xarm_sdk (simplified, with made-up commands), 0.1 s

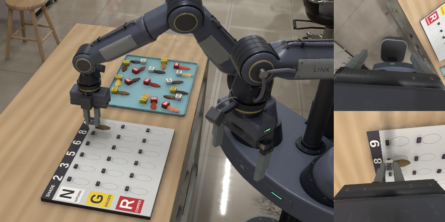R 476 -446 903, 0 0 -100, -69 72 0, 19. L 432 109 1153, 0 0 -100, 0 -100 0, 110. Camera 952 540 1748, -49 -63 -59, -80 59 3
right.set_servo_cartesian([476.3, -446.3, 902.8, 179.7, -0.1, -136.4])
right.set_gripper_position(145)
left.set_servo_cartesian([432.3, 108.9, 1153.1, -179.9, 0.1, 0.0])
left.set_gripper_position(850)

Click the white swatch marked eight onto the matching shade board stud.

right.set_servo_cartesian([476.6, -445.5, 895.8, 179.8, -0.1, -136.8])
right.set_gripper_position(0)
left.set_servo_cartesian([432.3, 108.8, 1153.0, -180.0, 0.1, 0.0])
